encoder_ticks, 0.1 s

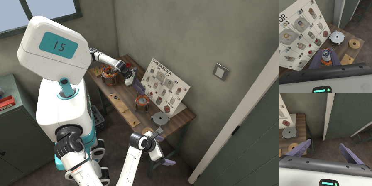R joints 34 57 -19 131 -128 95 41, 490 -297 1021, 61 3 -79, 4 -100 0, 128. L joints 64 61 -64 124 -119 69 36, 507 188 981, 53 -26 -80, -44 -90 0, 33. Torso joints 383. Camera 243 -632 1891, 19 65 -73, 96 -28 0
2434,2700,1829,3536,592,3125,2520,128,2782,2740,1317,3463,693,2833,2456,33,383

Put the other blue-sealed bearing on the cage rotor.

2434,2700,1829,3536,592,3125,2520,128,2772,2741,1313,3462,682,2825,2457,0,383
